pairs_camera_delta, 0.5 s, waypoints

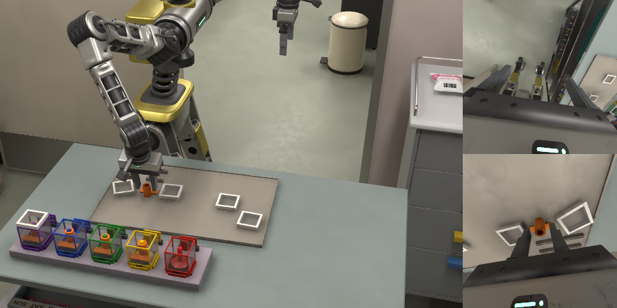R -240 87 1799, 5 67 74, -98 -11 17, 38. L 171 -343 1972, 0 83 56, -24 54 -80, 110. Base. Camera 1123, 0 -83 -56

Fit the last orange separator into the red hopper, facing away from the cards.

R: position x=+0 y=+1 z=+1 grip=-21 | L: position x=+0 y=+0 z=+0
